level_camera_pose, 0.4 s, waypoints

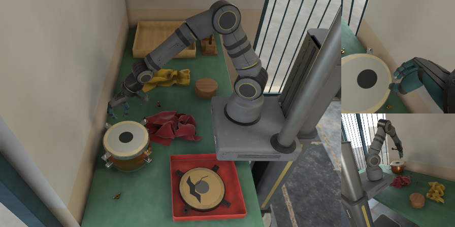R -198 720 669, 1 100 1, -98 1 -18, 22, tips 13 22 105, 18 57 105, 4 57 106. Base. Camera 945, 0 73 69, 100 0 0
R451680417501600501402501482022t500500500i500500500m500500500 B500500500

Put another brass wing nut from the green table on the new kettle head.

R444695442500600500412500452022i499500501
